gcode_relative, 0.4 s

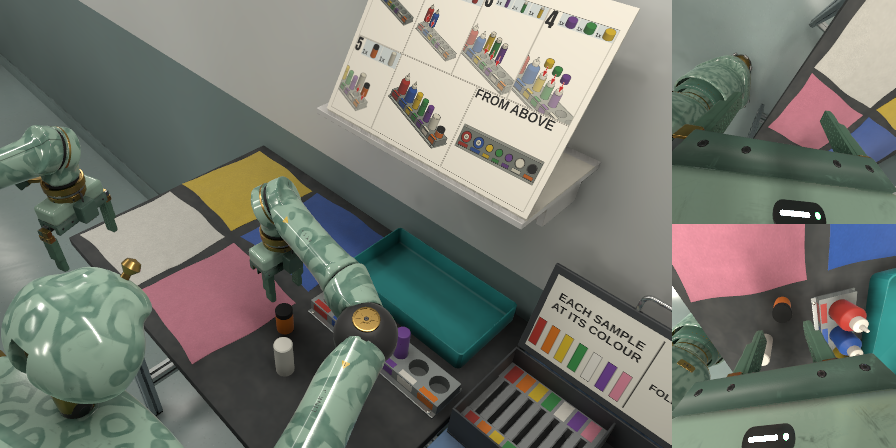R 587 1 129, 0 0 -100, 94 -34 0, 53. L 438 331 221, 0 -1 -100, 100 0 0, 110. Base. Camera -45 -443 962, 67 35 -66, 46 -89 0

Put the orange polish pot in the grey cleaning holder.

T1 G91 G1 X-0.6 Y2.9 Z-68.3
